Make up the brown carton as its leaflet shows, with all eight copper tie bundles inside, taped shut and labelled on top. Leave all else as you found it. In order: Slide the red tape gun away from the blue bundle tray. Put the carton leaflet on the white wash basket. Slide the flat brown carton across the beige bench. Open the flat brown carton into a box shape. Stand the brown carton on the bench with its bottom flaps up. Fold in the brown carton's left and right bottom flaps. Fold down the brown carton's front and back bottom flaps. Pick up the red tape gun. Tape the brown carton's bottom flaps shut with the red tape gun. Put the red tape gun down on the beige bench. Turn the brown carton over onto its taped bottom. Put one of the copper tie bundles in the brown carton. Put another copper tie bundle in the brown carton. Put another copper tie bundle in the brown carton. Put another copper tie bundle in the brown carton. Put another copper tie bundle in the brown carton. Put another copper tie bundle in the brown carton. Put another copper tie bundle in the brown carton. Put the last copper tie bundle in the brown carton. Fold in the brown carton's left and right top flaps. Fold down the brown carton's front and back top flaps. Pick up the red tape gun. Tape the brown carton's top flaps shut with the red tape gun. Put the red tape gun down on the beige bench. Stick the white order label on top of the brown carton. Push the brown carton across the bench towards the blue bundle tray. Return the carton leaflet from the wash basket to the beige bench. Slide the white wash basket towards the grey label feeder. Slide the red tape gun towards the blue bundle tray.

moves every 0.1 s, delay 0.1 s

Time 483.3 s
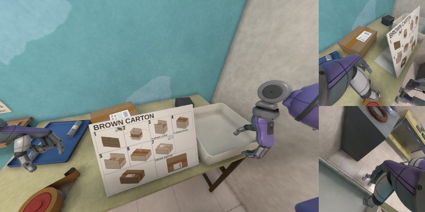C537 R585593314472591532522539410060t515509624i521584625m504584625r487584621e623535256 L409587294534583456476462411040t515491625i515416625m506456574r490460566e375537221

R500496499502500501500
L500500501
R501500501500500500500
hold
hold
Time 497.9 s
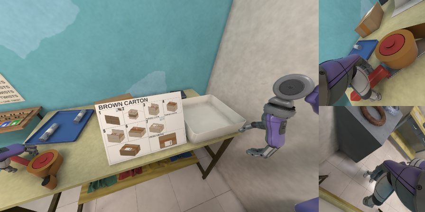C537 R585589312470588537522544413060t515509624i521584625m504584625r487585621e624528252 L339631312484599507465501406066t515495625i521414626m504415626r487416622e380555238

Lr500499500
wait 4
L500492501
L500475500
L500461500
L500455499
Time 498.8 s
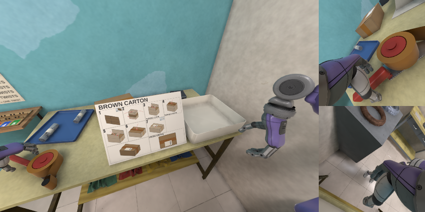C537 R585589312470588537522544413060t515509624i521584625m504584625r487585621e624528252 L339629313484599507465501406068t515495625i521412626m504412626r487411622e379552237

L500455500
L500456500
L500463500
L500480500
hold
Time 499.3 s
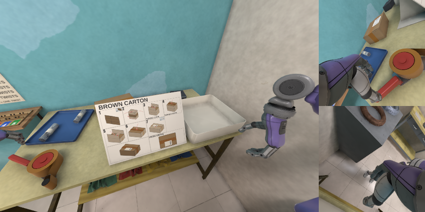C537 R585589312470588537522544413060t515509624i521584625m504584625r487585621e624528252 L339605312484598507465500406068t515495625i521412626m504412626r487411622e376542229

hold
hold
hold
hold
hold
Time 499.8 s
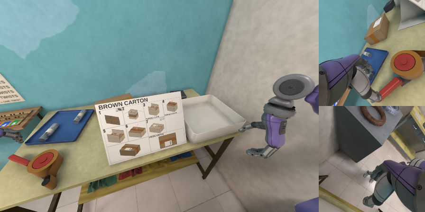C537 R585589312470588537522544413060t515509624i521584625m504584625r487585621e624528252 L339604313484599507465501406068t515495625i521412626m504412626r487411622e376542229

hold
hold
hold
hold
hold
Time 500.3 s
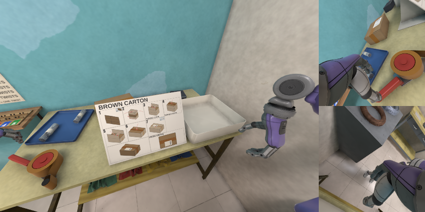C537 R585589312470588537522544413060t515509624i521584625m504584625r487585621e624528252 L339604313484599507465501406068t515495625i521412626m504412626r487411622e376542229

done
